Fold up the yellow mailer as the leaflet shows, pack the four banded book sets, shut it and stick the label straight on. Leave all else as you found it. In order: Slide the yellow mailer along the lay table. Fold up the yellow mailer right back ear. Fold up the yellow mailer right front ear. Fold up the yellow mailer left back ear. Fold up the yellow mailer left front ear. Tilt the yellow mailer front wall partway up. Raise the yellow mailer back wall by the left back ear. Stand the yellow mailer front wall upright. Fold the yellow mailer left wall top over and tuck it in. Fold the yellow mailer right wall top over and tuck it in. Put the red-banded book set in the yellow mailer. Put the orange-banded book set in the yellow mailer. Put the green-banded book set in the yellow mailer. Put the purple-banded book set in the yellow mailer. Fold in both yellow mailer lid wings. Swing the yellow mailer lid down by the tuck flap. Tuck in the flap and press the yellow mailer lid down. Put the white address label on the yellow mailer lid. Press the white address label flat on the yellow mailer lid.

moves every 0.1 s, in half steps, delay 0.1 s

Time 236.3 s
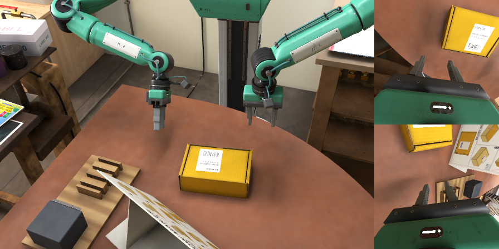C542 R466719486489582444484443419040e394646559 L547707473501600500402501519060e629608483

done
